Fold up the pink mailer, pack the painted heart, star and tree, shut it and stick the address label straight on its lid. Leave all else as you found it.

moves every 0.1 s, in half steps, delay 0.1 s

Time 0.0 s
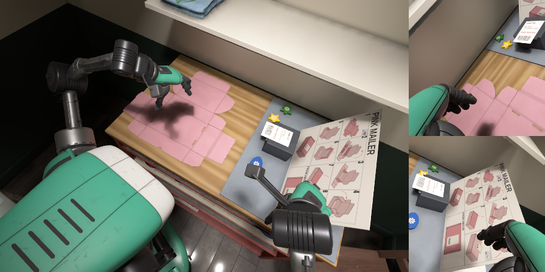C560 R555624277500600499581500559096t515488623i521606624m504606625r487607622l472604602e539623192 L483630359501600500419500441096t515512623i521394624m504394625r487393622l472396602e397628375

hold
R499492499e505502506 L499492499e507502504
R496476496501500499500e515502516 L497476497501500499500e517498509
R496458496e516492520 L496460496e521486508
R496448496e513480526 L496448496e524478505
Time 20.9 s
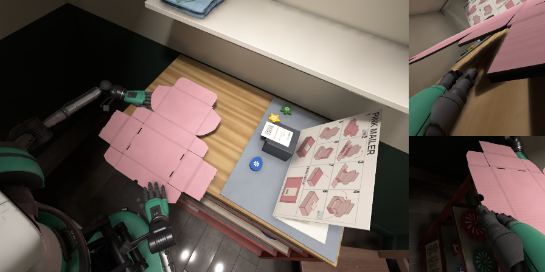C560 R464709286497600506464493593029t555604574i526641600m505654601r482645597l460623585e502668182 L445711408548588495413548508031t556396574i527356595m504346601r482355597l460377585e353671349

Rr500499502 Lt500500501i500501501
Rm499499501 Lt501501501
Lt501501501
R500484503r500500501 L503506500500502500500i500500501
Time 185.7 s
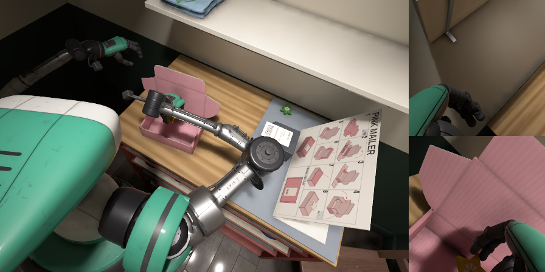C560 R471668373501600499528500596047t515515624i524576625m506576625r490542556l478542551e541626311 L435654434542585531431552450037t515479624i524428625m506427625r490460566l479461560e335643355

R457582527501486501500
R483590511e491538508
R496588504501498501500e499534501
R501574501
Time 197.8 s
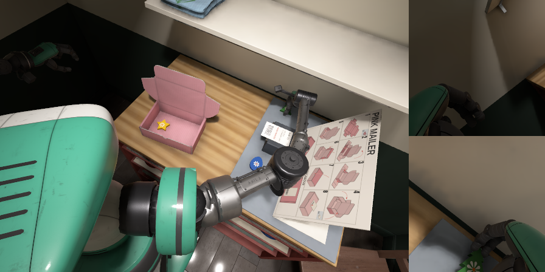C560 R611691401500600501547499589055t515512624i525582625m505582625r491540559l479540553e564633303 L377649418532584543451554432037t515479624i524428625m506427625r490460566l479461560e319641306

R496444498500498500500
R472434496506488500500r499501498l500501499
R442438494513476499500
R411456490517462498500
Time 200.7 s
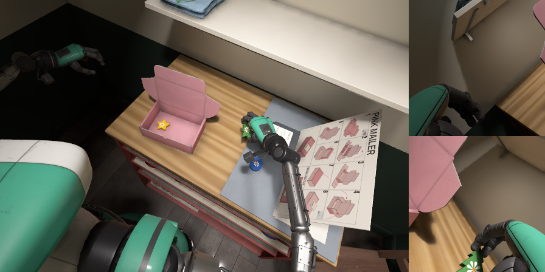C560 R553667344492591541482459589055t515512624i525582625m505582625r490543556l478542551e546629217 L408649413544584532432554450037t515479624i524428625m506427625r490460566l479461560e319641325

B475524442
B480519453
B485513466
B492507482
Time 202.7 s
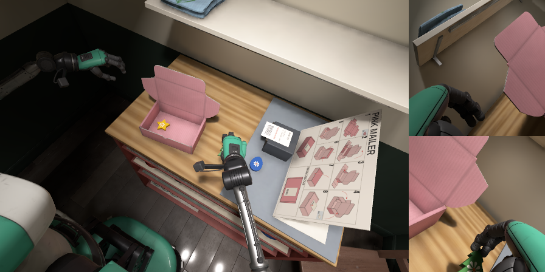C560 R523668337502597524515476596055t514512624i525582625m506583626r490543556l478542551e536632222 L424649406548584523424554463037t515479624i524428625m506427625r490460566l479461560e320641333

R403506578484516504500
R403504578486516502500
R403504578486516502500e462494632
R401504576484516504500e448490629
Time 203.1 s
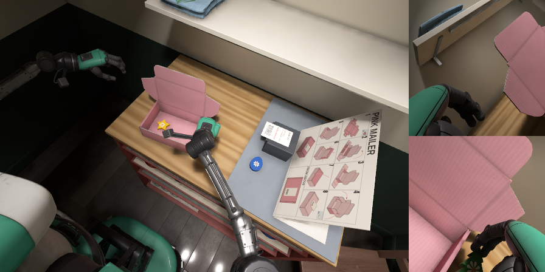C560 R503670353502599512528488595055t515512624i525582625m506582626r490543556l478542551e531633250 L424649406548584523424554463037t515479624i524428625m506427625r490460566l479461560e320641333

R401506576484516504500e434490623
R407514571486514502500e426494611
R435542550490510501500e444510572
R465572527e469528534
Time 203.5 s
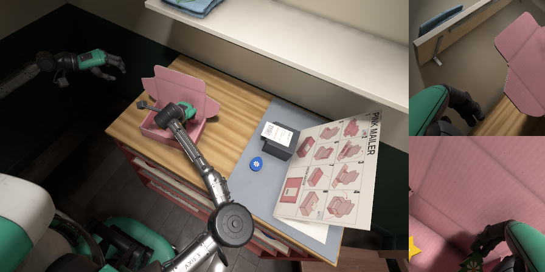C560 R483672368501600501538499592055t515512624i525582625m506582626r490543556l478542551e517632272 L424649406549584523424554463037t515479624i524428625m506427625r490460566l479461560e320641333

R490586510e488536508
R499582501e496536498
R501568499e497530497
R499550499
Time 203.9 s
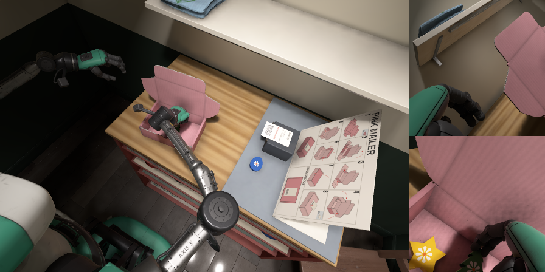C560 R481690370501600500539500592055t515512624i525582625m506582626r490543556l478542551e515639274 L424649406549584523424554463037t515479624i524428625m506427625r490460566l479461560e320641333

R500526500
hold
hold
hold
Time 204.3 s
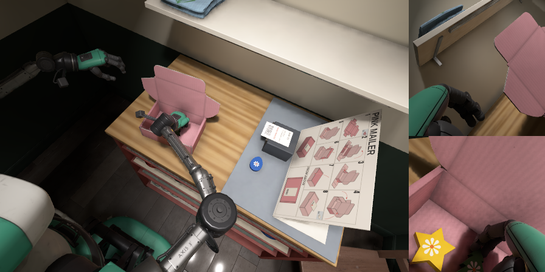C560 R481694370501600501539499592055t515512624i525581625m506582626r490543556l478542551e515640273 L424649406549584523424554463037t515479624i524428625m506427625r490460566l479461560e320640333

R500502500t501508499i498495499m501496499
R501498499t500503500i499498500m500499500
Rt500499500i500501500m500501500
R499490499t500499500i500502500m500502500
R499460499t500498500i500502500m501502500
R499424499t500498500i500503500m500502500 L499498496
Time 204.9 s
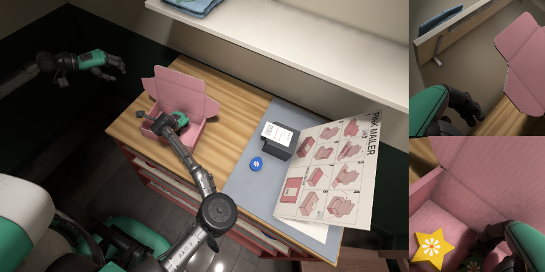C560 R481692370501600500539500592059t515510624i525583625m506584626r490543556l478542551e515639273 L424649406549584523424554463037t515479624i524428625m506427625r490460566l479461560e320641333

R500402497t500495500i500506500m500505500r500499501l500499501e506454503 L488498478
R505394490500502500500t500494500i499507500m500507500r500499502 L477498461
R522402460503504497500i499505500m500505500r500498506l501498505 L472498452
R542414428509506495500i499502500r500499504l500499503 L473498451
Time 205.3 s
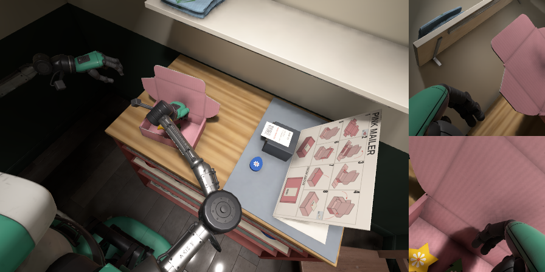C560 R481672369501600501540499592070t515505624i524590625m506590626r490542557l478541552e518630271 L421649401548584524424554463037t515479624i524428625m506427625r490460566l479461560e314637328

R555428407510506493500r500498507l501499506 L476500448
R560432400510508493500r500499505e555474407 L479498454
R560434400510508493500l501499504e548474400 L485498473
R558434401510508493500r500500502
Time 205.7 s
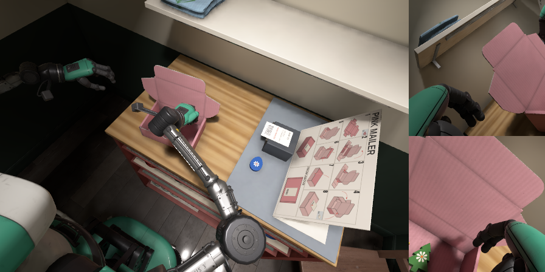C560 R493656349506599509545489589073t515503624i524591625m506591626r490540565l479539558e530625252 L416648391548584524424554463037t515479624i524428625m506427625r490460566l479461560e307631321

R558434401509508495500
R560434403509508495500
R560434400510508493500
R560434400510508493500
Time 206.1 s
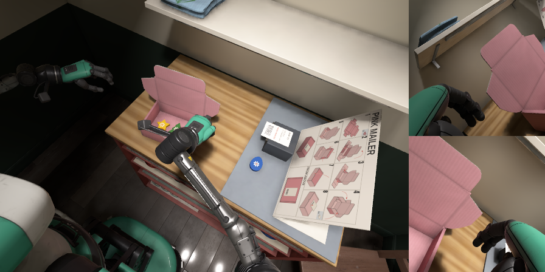C560 R506642329511598516549480585073t515503624i524591625m506591626r490540566l479539559e535623229 L416649391549584523424554463037t515479624i524428625m506427625r490460566l479461560e307631321

R558434401510508493500m501500500
R558434401510508493500
R558434401510508493500
R558434401510510493500
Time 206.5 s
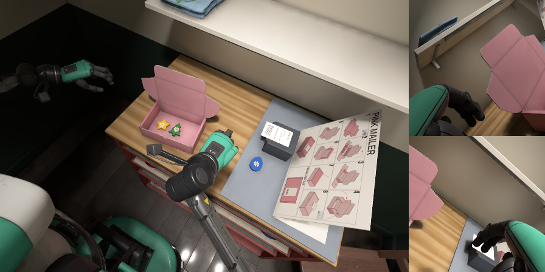C560 R518628308517596524552470580073t515503624i524591625m507591626r490540566l479539559e533623204 L416649391549584523424554463037t515479624i524428625m506427625r490460566l479461560e307631321

R558434401510510493500
R554438408509508495500
R533460442504504496500
R512486481
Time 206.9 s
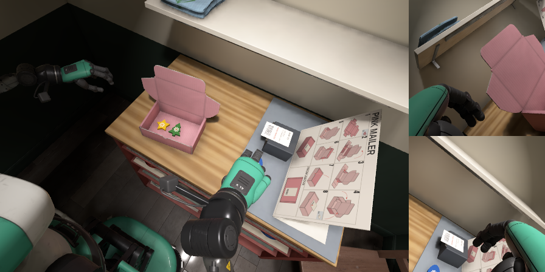C560 R530614289523593530556462574073t515503624i524591625m507591626r490540566l479539559e526625186 L416649390549584523424554463037t515479624i524428625m506427625r490460566l479461560e307631321

hold
hold
hold
hold
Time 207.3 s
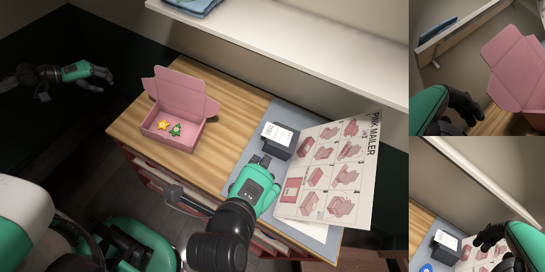C560 R531614288523593530556462574073t515503624i524591625m507591626r490540566l479539559e526625187 L416649391549584523424554463037t515479624i524428625m506427625r490460566l479461560e307631321

R500498497 L499498499
L499498499
hold
hold
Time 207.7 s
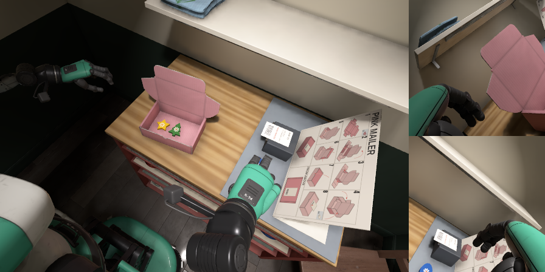C560 R531614288523593530556462574073t515503624i524591625m507591626r490540566l479539559e526625186 L416648390549584523424554463037t515479624i524428625m506427625r490460566l479461560e307631321

hold
B500497502
B500491505
B501484508
B501477511
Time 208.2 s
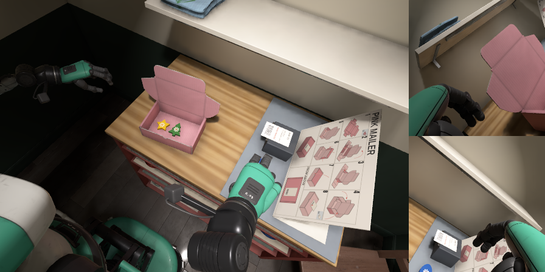C560 R532613288523593530554462575073t515503624i524591625m507591626r490540566l479539559e529625186 L416649389548584524425554462037t515479624i524428625m506427625r490460566l479461560e309631318

B501471515
B501465519
B502460521
B502455524
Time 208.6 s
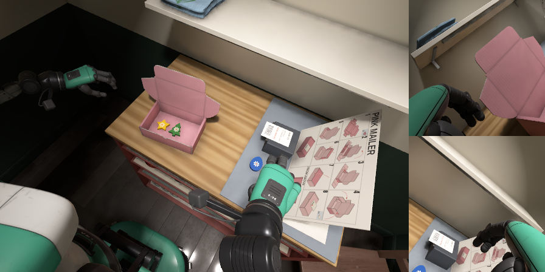C560 R543613288522593531551462578073t515503624i524591625m507591626r490540566l479539559e545625187 L421648383547584526427554458037t515479624i524428625m506427625r490460566l479461560e318631307

B502450526
B502446528
B503443530
B503441531
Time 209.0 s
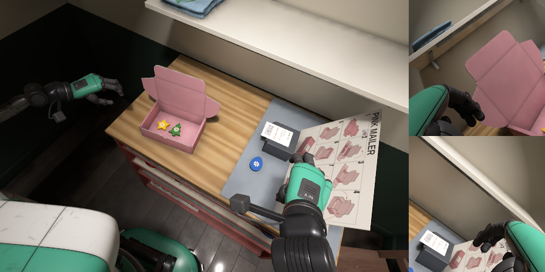C560 R559614290519593533544462581073t515503624i524591625m507591626r490540566l479539559e569625189 L430648374545584530431554452037t515479624i524428625m506427625r490460566l479461560e333631289

B503439532
B503437533
B504436534
B503436534
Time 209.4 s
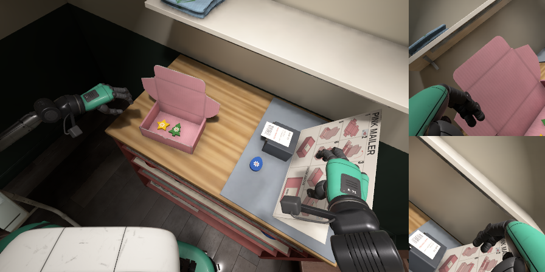C560 R577613293515593534536462585073t515503624i524591625m507591626r490540566l479539559e597625193 L441648364541584535436554446037t515479624i524428625m506427625r490460566l479461560e353631270

B503437533
B503439532
B503441531
B503444529
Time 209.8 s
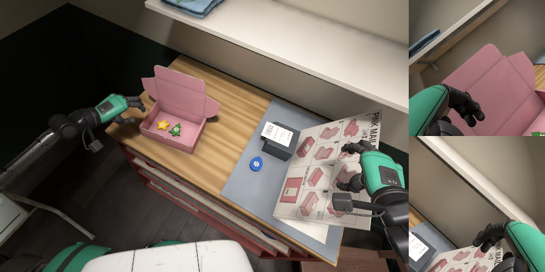C560 R595614298512593536527462589073t515503624i524591625m507591626r490540566l479539559e625625201 L453648356538584538441554440037t515479624i524428625m506427625r490460566l479461560e374631254

B503447528
B502452526
B501456523
B501462520
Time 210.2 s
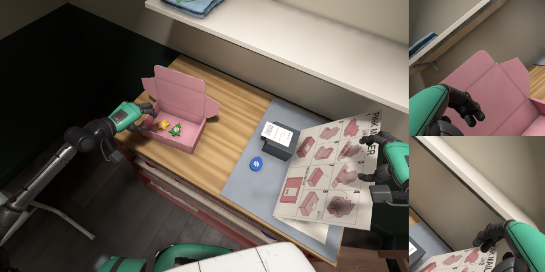C560 R610614304509593536520462590073t515503624i524591625m507591626r490540566l479539559e646625209 L463648350535584541446554435037t515479624i524428625m506427625r490460566l479461560e392631242

B501467517
B501473514
B501479511
B501486508
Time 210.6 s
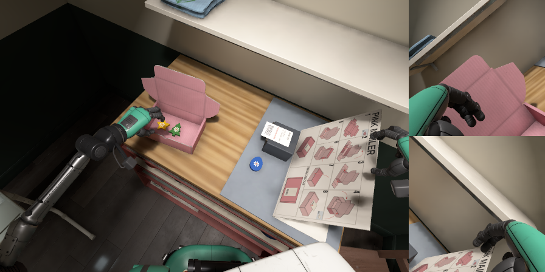C560 R617614307507593537516462591073t515503624i524591625m507591626r490540566l479539559e658625214 L469648347533584543449554433037t515479624i524428625m506427625r490460566l479461560e402631236

B500492504
hold
hold
hold
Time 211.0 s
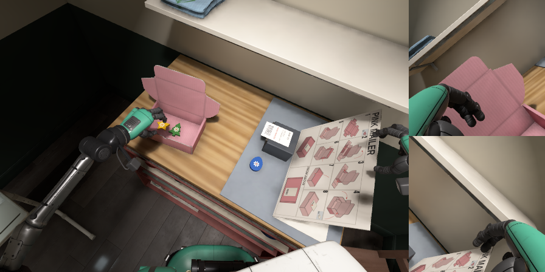C560 R618614308507593537516462591073t515503624i524591625m507591626r490540566l479539559e660625215 L469648346532584543449554433037t515479624i524428625m506427625r490460566l479461560e404631235

hold
hold
hold
hold
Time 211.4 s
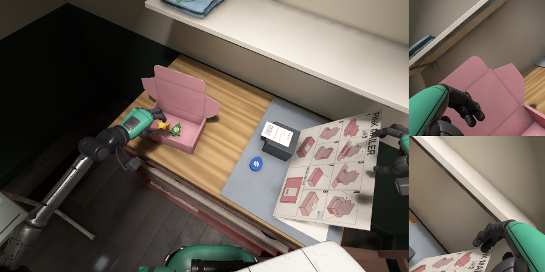C560 R618614308507593537516462591073t515503624i524591625m507591626r490540566l479539559e660625215 L469648346533584543449554433037t515479624i524428625m506427625r490460566l479461560e404631235

hold
Rm500499499
Rt501496501i498504501m499487497
Rt501491500i495510500m498465482
Rt500487499i493512499m499459463
Rt500489498i493510497m501468454
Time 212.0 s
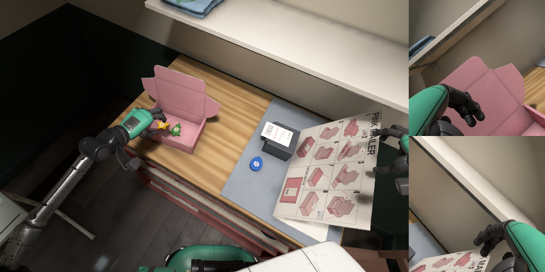C560 R618614308507593537516462591070t515497625i521598626m505565615r490540566l479539559e660625215 L469648346533584543449554433037t515479624i524428625m506427625r490460566l479461560e404631235

Ri496505498
hold
Rm500500496
hold
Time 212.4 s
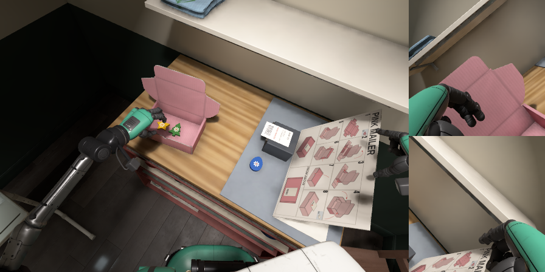C560 R618614308507593537516462591070t515488623i515602625m506544575r490540566l479539559e660625215 L469648346533584543449554433037t515479624i524428625m506427625r490460566l479461560e404631235

hold
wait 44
R546500482503494500500t500508502i500498501
R592500463506486500500t500511502i500492501
R615502450507482499500i500495500e473540377
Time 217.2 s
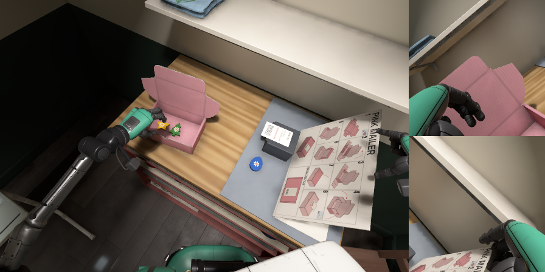C560 R624614306506592538513461591066t515492624i515602625m506544574r490540566l479539559e658627203 L469649347533584543449554433037t515479624i524428625m506427625r490460566l479461560e404631235

R612508452507482499500t500506500i500496500
R597536469503482497500t500503500i500497500
R580566485500482494500t500503501i500495501m500500499
R557592502497482494500t500501500i500498500m500499500
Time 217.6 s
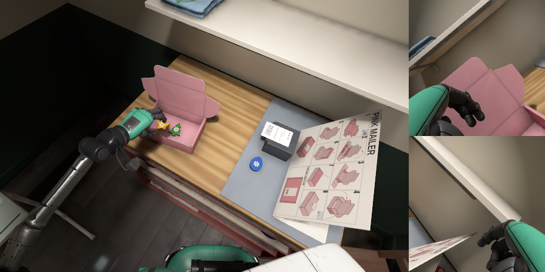C560 R646619298502591542500458591054t515500625i515594626m506544574r490540566l479539559e652635186 L469648346533584543449554433037t515479624i524428625m506427625r490460566l479461560e404631235

R536606512495482494500t500503500i500499500e486522480
R525612518493482493500t500507500i500495500m500500498r500500498l500500499
R522612520492484491500t500511500i500490501m500500497r500500497l500500497
R525608526490484490500t500497500i500501500m500501500r500500501l500500501
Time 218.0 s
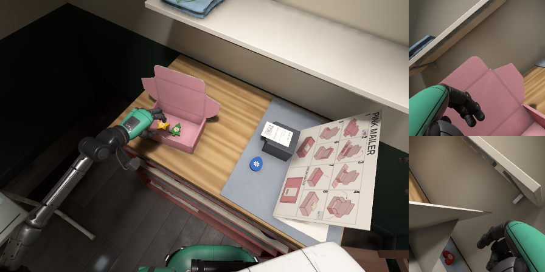C560 R654642300500592539486462591047t515505625i515590626m506543573r490540565l479539559e650638182 L469648346533584543449554433037t515479624i524428625m506427625r490460566l479461560e404631235

R529600539492482488500m500500502r500500502l500500501
R534586556489478486500
R537572572486476483500t500497499
R540560583486476480500
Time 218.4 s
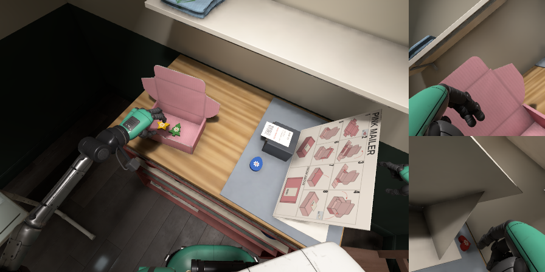C560 R661662309504595532469471591052t515501625i515592626m506543574r490540566l479539559e656635194 L469648346533584543449554433037t515479624i524428625m506427625r490460566l479461560e404631235

R541552588488478478500
R538546587489478480500
R536544587489476480500
R523540588489474480500
